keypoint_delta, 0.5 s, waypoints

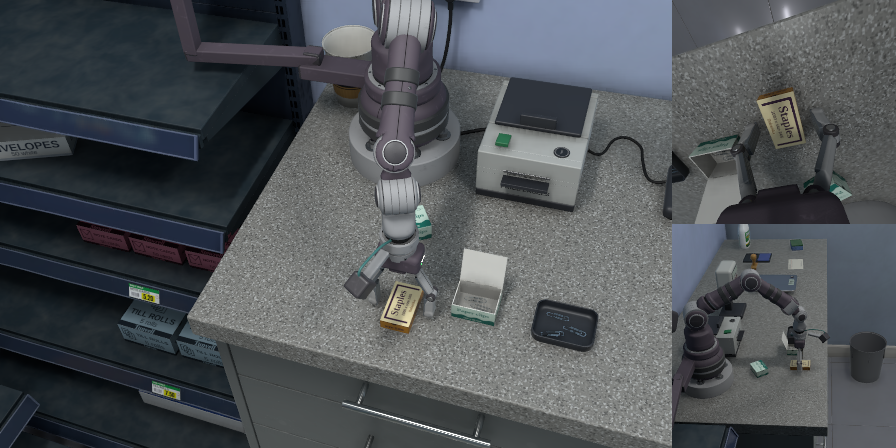R 18 803 630, 0 100 0, -94 0 35, 60. Camera 1733, -6 72 69, 100 8 0

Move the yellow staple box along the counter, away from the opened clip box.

R500500500476500509525500491
